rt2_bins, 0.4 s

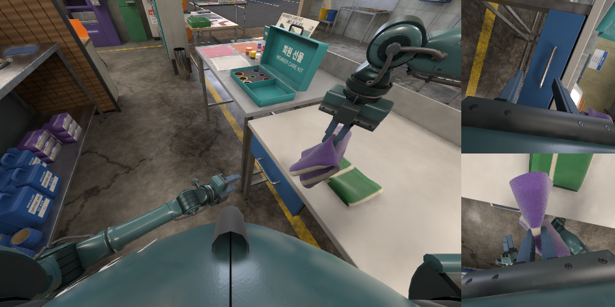R 406 -255 1034, 1 0 -100, -70 -72 -1, 12. L 450 -17 761, 58 -70 -41, 26 -31 91, 52. Base. Head 0 48. Camera 108 0 1313, 67 0 -74, 0 -100 0

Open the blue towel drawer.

0 128 128 128 128 128 128 241 144 87 117 104 98 118 140 128 128 128 128 128
